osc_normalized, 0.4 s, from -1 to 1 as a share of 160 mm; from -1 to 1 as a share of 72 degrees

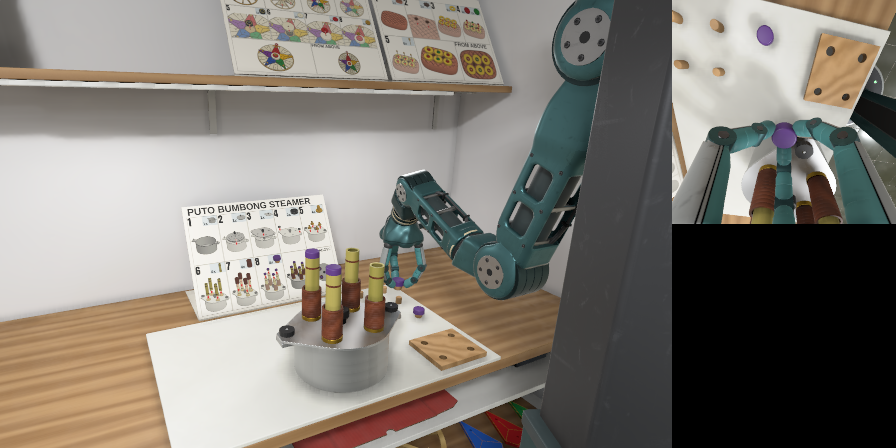R 470 163 158, 1 1 -100, -99 -11 -1, 23, tips 0 -20 152, 18 10 152, -16 10 151. Base. Camera -486 351 573, 96 -4 -28, -4 -100 2

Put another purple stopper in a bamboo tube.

[-0.100, 0.239, 0.515, -0.007, 0.002, 0.053, 0.88, 0.000, 0.000, 0.000, 0.006, 0.000, 0.006, -0.006, 0.000, 0.006, 0.000, 0.000, 0.000]
